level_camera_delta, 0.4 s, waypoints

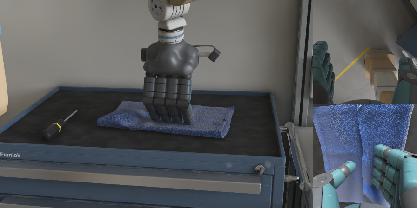R 38 366 1057, 5 99 14, -33 15 -93, 42, tips 0 -35 180, 43 32 183, 14 32 183, -14 32 183, -43 32 183. L -932 310 862, 0 100 0, 82 0 57, 156, tips 0 97 180, 43 -93 183, 14 -93 183, -14 -93 183, -43 -93 183. Camera 407, -1 32 95, 100 3 0

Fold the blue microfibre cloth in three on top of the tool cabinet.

R478465497498500500501t500499500i500500500m500500500r500500500l500500500 L499500500
